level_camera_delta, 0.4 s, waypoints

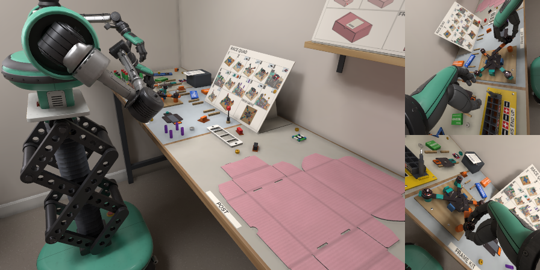R -273 394 1196, -2 100 0, 73 1 68, 23, tips 15 27 124, 23 65 126, 6 64 125, -10 43 56, -22 42 51. L -353 310 1452, 0 100 0, -93 0 37, 44, tips 15 -17 124, 24 -76 125, 6 -76 125, -10 -40 66, -21 -39 59. Base. Camera 494, 0 47 88, 100 1 0

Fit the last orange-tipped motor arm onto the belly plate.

R500508500500500500486t501510498i499496499m500496499r500500500l501499501 L500499501500500500501t500501500i500500500m500500500r500500500l500500500 B500499500
